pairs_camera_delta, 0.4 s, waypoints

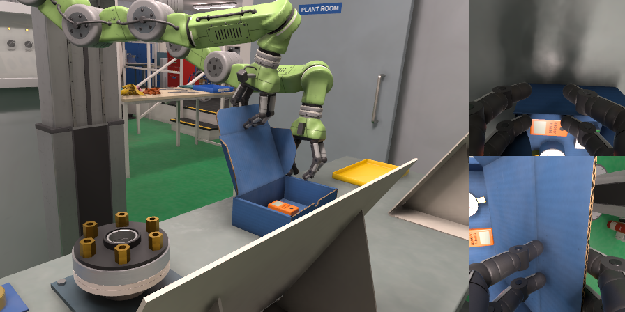R 34 -86 929, -27 86 43, -74 -47 48, 6, tips 19 -10 145, 18 12 145, -18 11 146, -18 -9 145. L 181 43 1004, -13 98 15, 80 19 -57, 30, tips 18 23 146, 18 -23 147, -18 -23 147, -18 23 147. Base. Camera 1269, 5 -96 -27

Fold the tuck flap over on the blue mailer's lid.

R: position x=+2 y=+2 z=-2 rotation rx=+0.0 ry=+0.0 rz=+0.1 grip=-3 thumb thumb_x=+0 thumb_y=-1 thumb_z=+0 index index_x=+0 index_y=-4 index_z=-2 middle middle_x=+0 middle_y=-5 middle_z=-2 ring ring_x=+0 ring_y=+2 ring_z=+0 | L: position x=+2 y=+2 z=-1 rotation rx=+0.0 ry=+0.0 rz=+0.1 thumb thumb_x=+0 thumb_y=-1 thumb_z=+0 index index_x=+0 index_y=+0 index_z=+0 middle middle_x=+0 middle_y=-1 middle_z=+2 ring ring_x=+0 ring_y=-3 ring_z=-1 | base forward=+0 left=+0 turn_left=+0.0
